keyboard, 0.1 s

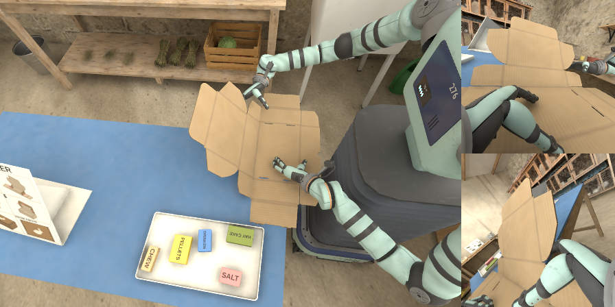R 36 745 595, 18 21 -96, -97 17 -15, 81, tips 13 -11 103, 17 90 104, 4 89 105. L 158 800 408, 9 57 82, 99 -1 -10, 81, tips 13 11 103, 18 -88 105, 8 -90 104. Base. Camera 1616, -6 87 49, 100 7 0

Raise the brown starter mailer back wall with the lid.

R> d15 r6 s1 q2 j3 L> middle -1 0 1
